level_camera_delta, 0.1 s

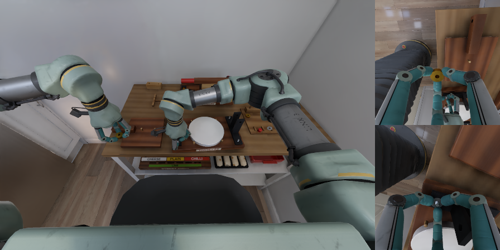R -46 512 320, 0 100 0, 15 0 99, 17, tips 0 -17 132, 14 8 132, -14 9 132. L -262 395 279, 0 100 0, -48 0 88, 21, tips 0 18 146, 17 -9 146, -16 -9 146. Base. Camera 552, 0 77 64, 100 0 0

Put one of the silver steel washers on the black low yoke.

R500505500500500500485t500502499i496498498m503498498 L500500500500500500485t501489495i484509491m515508492 B500500500
